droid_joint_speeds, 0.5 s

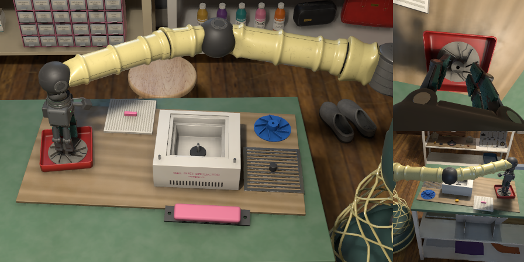R joints 99 45 79 42 97 91 -145, 941 -625 68, 0 -1 -100, 62 79 0, 48. Torso joints 442. Base. Camera 1317 604 1332, -40 -59 -70, -84 55 2

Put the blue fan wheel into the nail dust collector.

[0.21, 0.21, 0.00, 0.65, 0.00, 0.12, 0.20, 0.50, 0.000, 0.000, 0.000, 0.000]
